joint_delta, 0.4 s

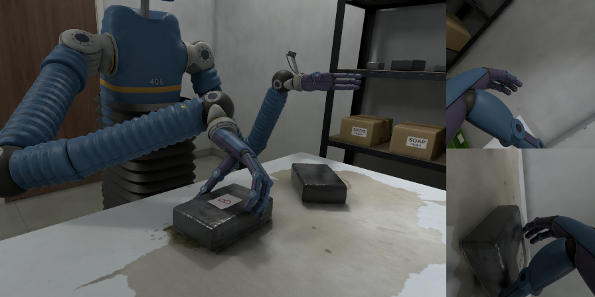R joints 59 36 -54 111 3 -97 25, 796 -246 789, 24 -60 -76, 97 17 17, 116, tips 13 -27 139, 23 116 140, 6 116 140, -10 110 137. L joints 22 18 6 137 5 -59 107, 693 316 1011, 84 -53 6, -54 -84 2, 116, tips 15 27 139, 23 -111 142, 6 -111 142, -11 -111 137. Torso joints 235. Camera 1174 -593 1048, -71 64 -28, 66 75 3

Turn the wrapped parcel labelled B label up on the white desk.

R504500528529528491502500t503487493i500512491m500513491r500515493
